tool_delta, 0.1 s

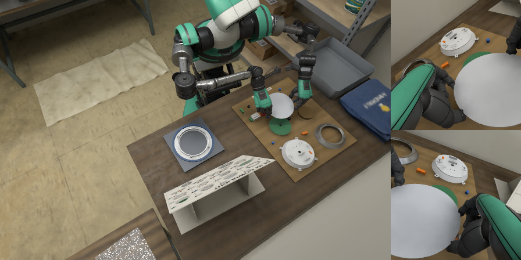R 334 1001 690, 24 97 5, 22 0 -98, 26, tips 13 19 125, 14 75 125, 6 43 72, -10 40 64, -21 39 57. L 470 998 722, -23 97 -6, -22 0 97, 23, tips 15 -21 124, 14 -75 125, 6 -44 73, -10 -41 65, -21 -39 58. Base. Camera 1870, -3 87 50, 100 3 0

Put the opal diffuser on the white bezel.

R501499500500500500500t502499500i501499500m500500500r500500501l500500501 L502500501500500501488t500494499i501508499m500500497r500500497l501500498 B503492486
